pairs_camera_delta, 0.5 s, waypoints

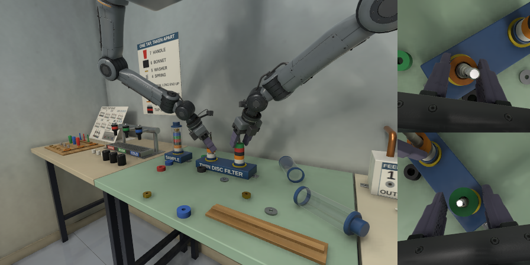R 166 42 787, -17 74 65, 92 -11 37, 52. L 58 69 878, 56 78 27, 22 18 -96, 38. Base. Camera 1130, -4 -98 -19

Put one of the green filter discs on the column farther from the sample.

R: position x=+0 y=+0 z=+0 | L: position x=+0 y=+9 z=+2 rotation rx=+0.0 ry=-0.1 rz=+0.0 grip=+14 | base forward=+0 left=+0 turn_left=+0.0
